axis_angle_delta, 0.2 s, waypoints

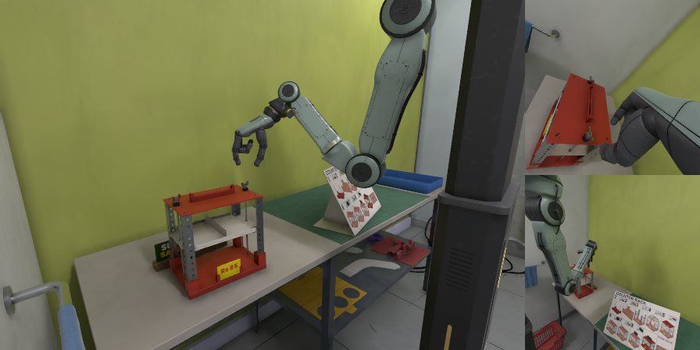R 486 197 356, 10 7 -99, 59 80 12, 26, tips 19 25 148, 20 87 150, 8 52 89, -14 48 80. Base. Camera -204 792 528, 70 -67 -24, -70 -72 -2

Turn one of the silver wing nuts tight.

position: -0.1 -0.5 -2.3; rotation: -0.32 0.43 0.85 10.7; gripper: 2.6; thumb: 0.0 0.0 0.0; index: 0.0 -0.2 0.0; middle: 0.0 0.1 0.0; ring: 0.1 0.0 0.0
base: 0.0 0.0 0.0
